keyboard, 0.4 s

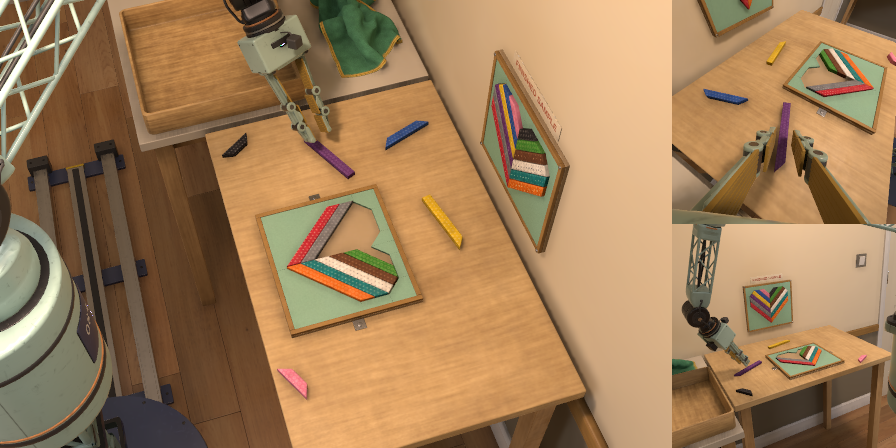R -94 1475 1301, 38 82 -43, -75 0 -66, 32. Camera 2343, -3 82 58, 100 3 0

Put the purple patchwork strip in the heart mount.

> d4 f17 s4
